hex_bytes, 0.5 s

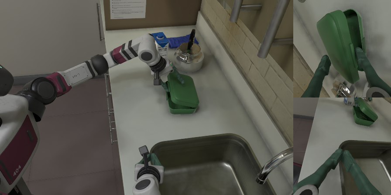R 41 802 526, 8 50 86, 100 0 -9, 0. L 144 777 884, 58 81 3, -81 58 -4, 60. Camera 875, 2 70 72, 100 -3 0

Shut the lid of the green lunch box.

801800801801800800FFF8028CE89477A7F9807665
